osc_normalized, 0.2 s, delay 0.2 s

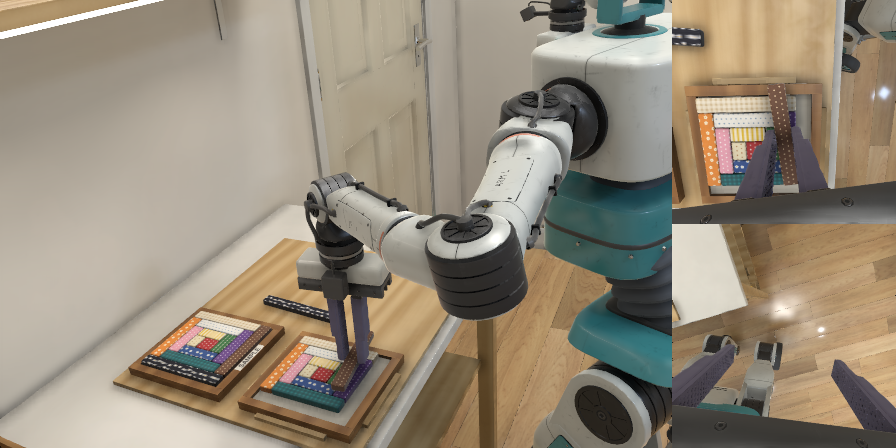R 315 -197 252, 0 0 -100, 0 -100 0, 128. L 201 469 64, 1 0 -100, -85 -53 -1, 21. Camera -473 916 669, 75 -50 -43, -59 -80 -11

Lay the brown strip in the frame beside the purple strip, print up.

[0.000, 0.000, 0.000, 0.000, 0.000, 0.000, -1.00, -0.031, 0.001, -0.009, -0.005, 0.001, -0.027, 0.76]
